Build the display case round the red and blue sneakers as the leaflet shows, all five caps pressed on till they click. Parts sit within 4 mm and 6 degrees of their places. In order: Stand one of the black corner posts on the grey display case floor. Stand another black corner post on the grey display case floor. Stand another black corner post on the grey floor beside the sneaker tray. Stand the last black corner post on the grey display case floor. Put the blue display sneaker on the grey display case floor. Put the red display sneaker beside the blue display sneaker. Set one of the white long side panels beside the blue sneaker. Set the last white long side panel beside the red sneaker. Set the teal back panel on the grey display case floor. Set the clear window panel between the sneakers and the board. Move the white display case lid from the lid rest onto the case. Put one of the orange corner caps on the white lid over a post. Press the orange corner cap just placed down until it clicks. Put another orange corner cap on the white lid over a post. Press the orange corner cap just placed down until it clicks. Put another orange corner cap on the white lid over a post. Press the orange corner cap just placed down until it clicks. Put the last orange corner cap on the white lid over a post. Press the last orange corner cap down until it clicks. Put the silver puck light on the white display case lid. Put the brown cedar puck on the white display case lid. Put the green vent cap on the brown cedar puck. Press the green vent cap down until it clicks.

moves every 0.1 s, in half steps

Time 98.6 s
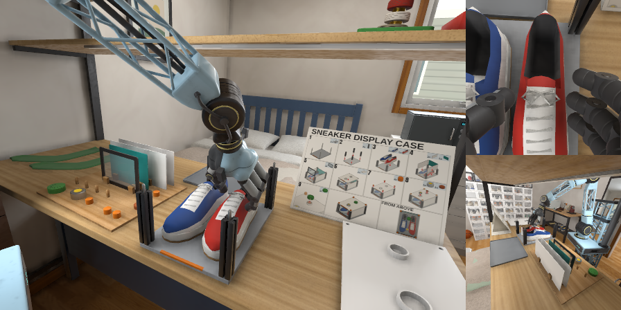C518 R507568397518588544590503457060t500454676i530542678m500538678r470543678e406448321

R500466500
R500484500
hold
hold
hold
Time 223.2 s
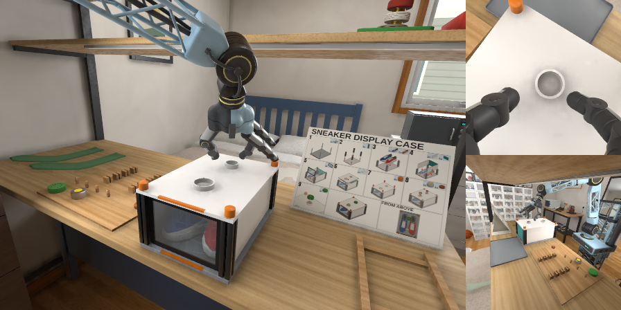C518 R497546411502588548600495505056t500459676i530625656m500539678r470625657e400452328

R383504479487502498500
R381504485485504497500
R381502495484504499500
R383500506483506500500
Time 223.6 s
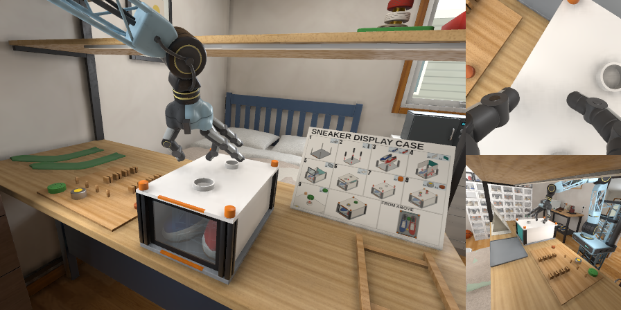C518 R476547408505591541600493503056t500459676i530625656m500539678r470625657e387448311

R386500520481508499500
R387504533481508499500
R388508541483508500500
R391518543483506500500
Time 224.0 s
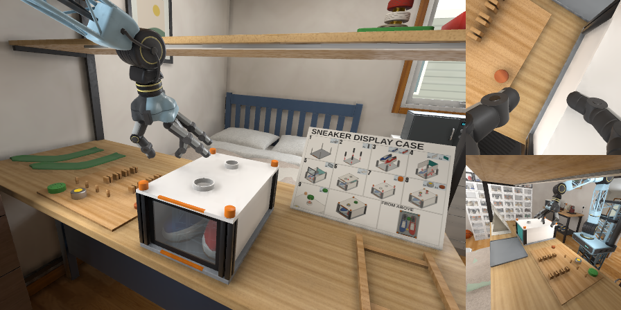C518 R451548415508596528600492497056t500459676i530625656m500539678r470625657e383447304

R392526542483504500500
R394532540484502501500
R500500500500500500500
hold
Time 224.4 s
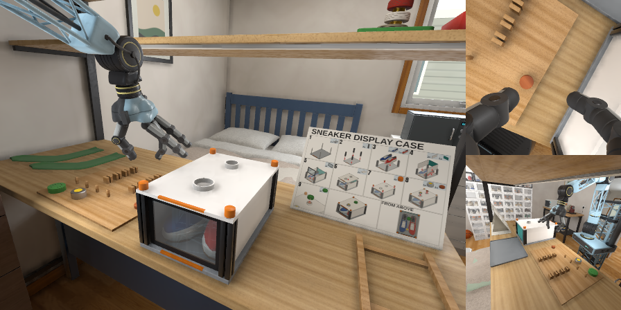C518 R441550419510597523599490496056t500459676i530625656m500539678r470625657e382447308

hold
hold
hold
R502500497
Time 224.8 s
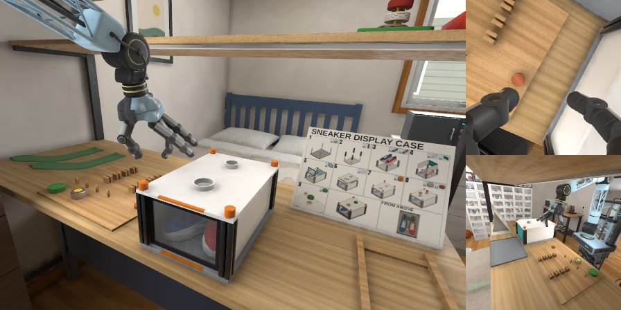C518 R443550418509597524600491496056t500459676i530625656m500539678r470625657e382447306

R479510505497498500500
R457520509494498501500
R440528512494496501500
R500500500500500500500
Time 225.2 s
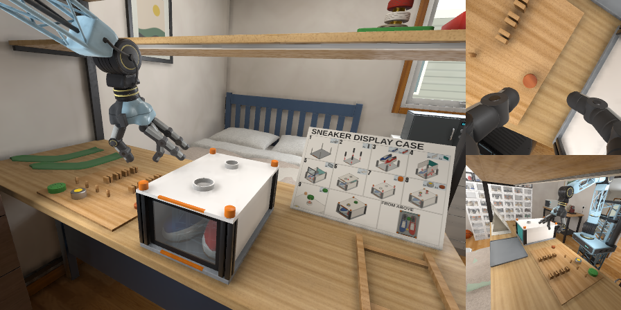C518 R434554420508597521600492499056t500459676i530625656m500539678r470625657e382447307

hold
hold
hold
hold
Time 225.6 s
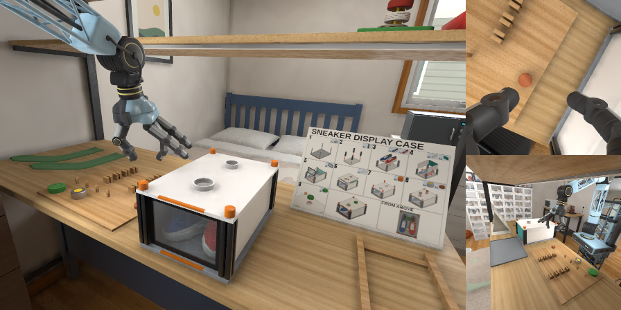C518 R438552419509597522600492497056t500459676i530625656m500539678r470625657e382447307

hold
hold
R493502503
R485508507497500500500
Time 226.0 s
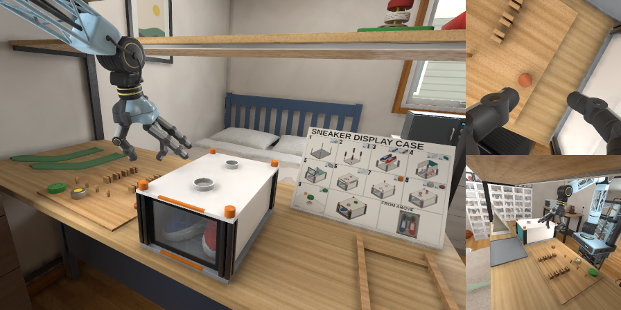C518 R438552420509597522600492497056t500459676i530625656m500539678r470625657e382447307

R472514512496498499500
R463520518496498499500
R500500500500500500500
hold
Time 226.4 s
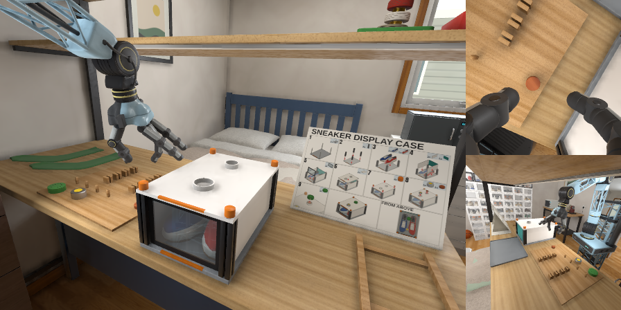C518 R435554421509598520600491498056t500459676i530625656m500539678r470625657e382447309

hold
hold
hold
hold
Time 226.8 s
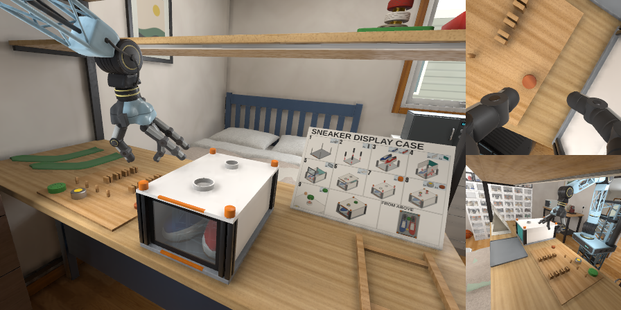C518 R436553421509597521600492498056t500459676i530625656m500539678r470625657e382447309

hold
R496500502
R490502503
R483504507497498500500
R477508508496498499500
